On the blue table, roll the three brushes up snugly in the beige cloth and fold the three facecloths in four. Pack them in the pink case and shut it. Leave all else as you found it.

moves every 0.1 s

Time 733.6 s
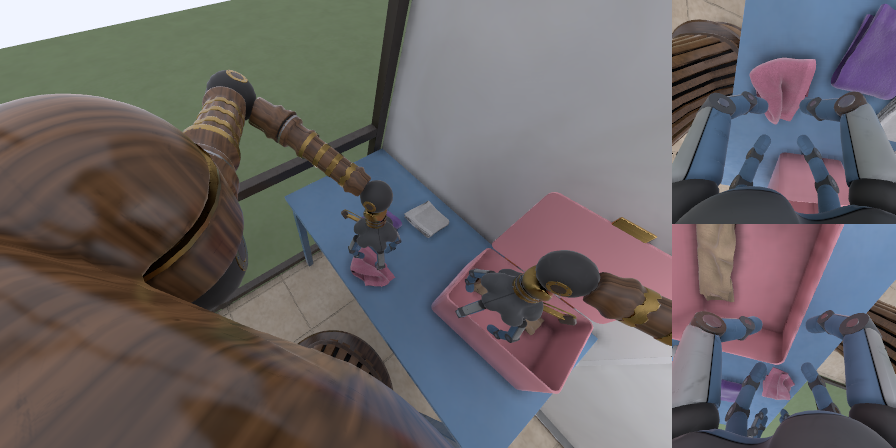C558 R598670288499600502403500475090t500445679i554500679m500554679r446500679e666573209 L533686338511599492483510598068t500544679i544500679m500456679r456500679e438576385 E535558

R464502512503500501500
R463501513503500502500
R464501513503500502500
R465502513503500501500
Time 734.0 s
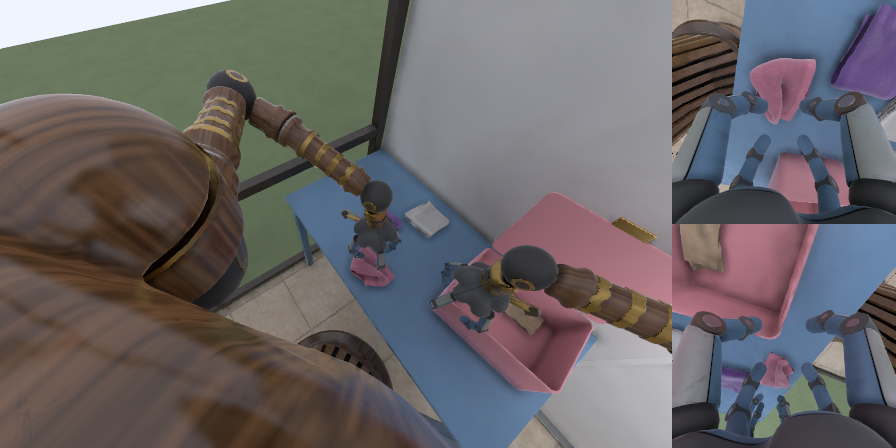C558 R583671295497600506403499475090t500445679i554500679m500554679r446500679e664581223 L533686338511599492483510598068t500544679i544500679m500456679r456500679e438576385 E535558

R464502513502500501500
R465502512502500501500
R469507507503500501500
R475513503503500501500
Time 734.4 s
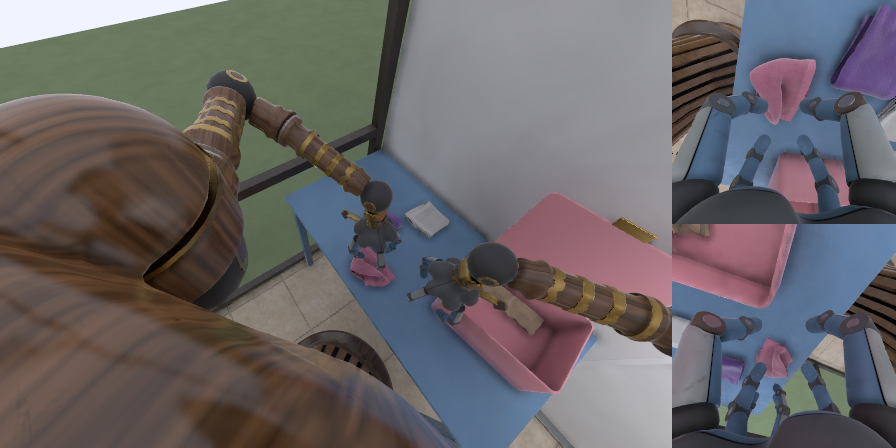C558 R569674299496599510403499475090t500445679i554500679m500554679r446500679e659589236 L533686338511599492483510598068t500544679i544500679m500456679r456500679e438576385 E535558

R480517499503499502500
R483518497503500502500
R483519495503500501500
R483520495502500501500
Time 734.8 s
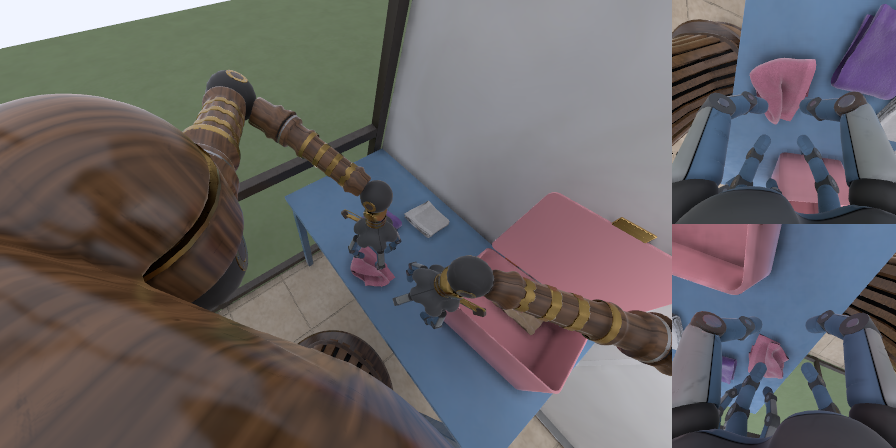C558 R561683299494599513403498475090t500445679i554500679m500554679r446500679e655598239 L533686338511599492483510598068t500544679i544500679m500456679r456500679e438576385 E535558

R483520496502500501500
R484518497503500501500
R490510497
R497502498
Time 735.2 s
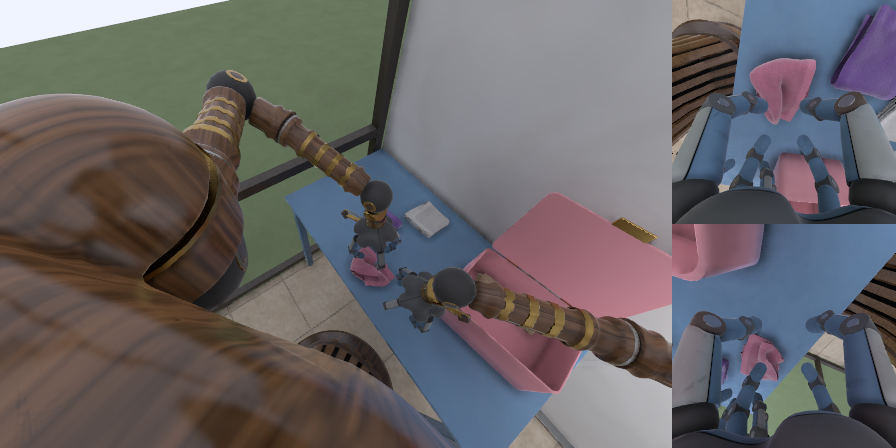C558 R555690298493599516403497475090t500445679i554500679m500554679r446500679e652606239 L533686338511599492483510598068t500544679i544500679m500456679r456500679e438576385 E535558

hold
hold
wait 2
R502499499
hold
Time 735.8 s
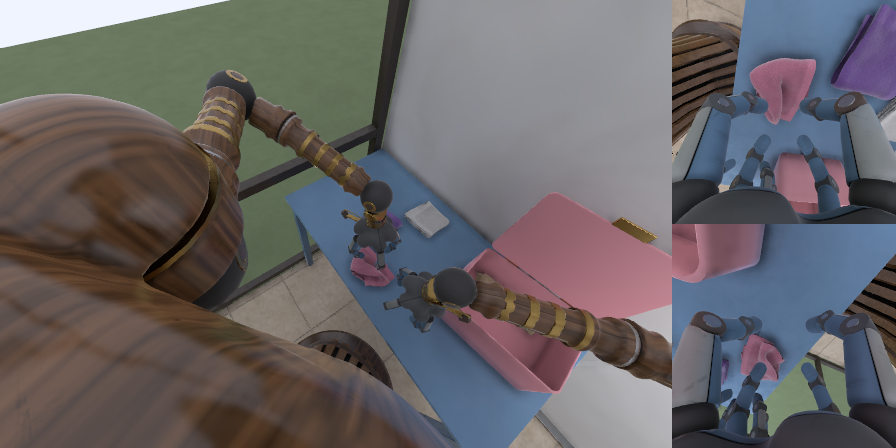C558 R556690298493598516403497475090t500445679i554500679m500554679r446500679e652606239 L533686338511599492483510598068t500544679i544500679m500456679r456500679e438576385 E535558

R501499499
hold
hold
R500493509499504501500 L494496516500502499500
R499487518498509501500 L490494534500503499500
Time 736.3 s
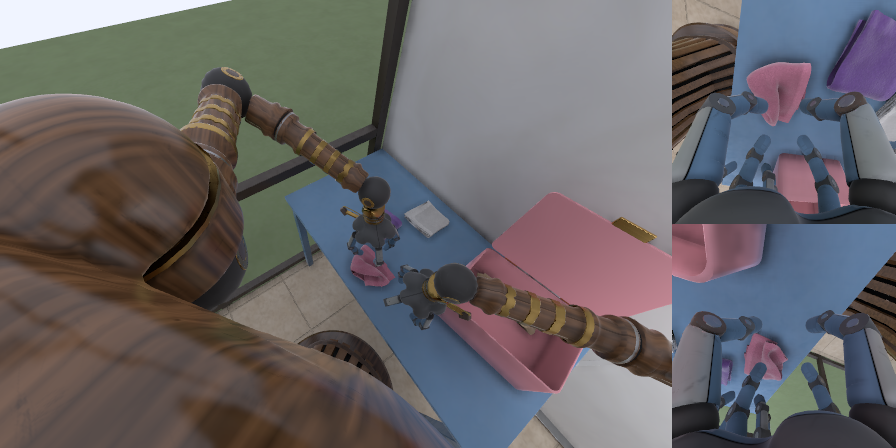C558 R556688301493599515402496479090t500445679i554500679m500554679r446500679e651606240 L531686343511599492485510598068t500544679i544500679m500456679r456500679e436574385 E535558

R498484522498511501500e494502514 L487494541499504499500
R498485522499511501500e494501514 L487494540499504499500
R499485522499511501500 L488493540500504499500
R500485521498510502500 L488493539500504499500
